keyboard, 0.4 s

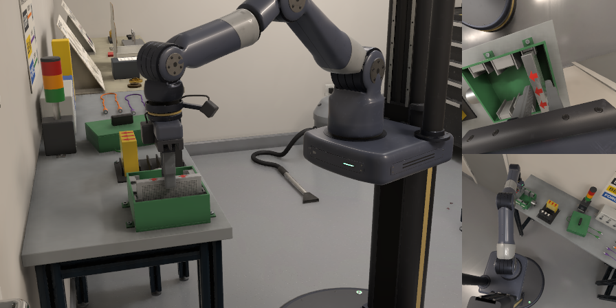R -129 403 1060, 0 100 1, 25 1 -97, 26. Base. Camera 493, -1 32 95, 100 2 0

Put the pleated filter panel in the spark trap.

> a15 r39 w37 e11 z26
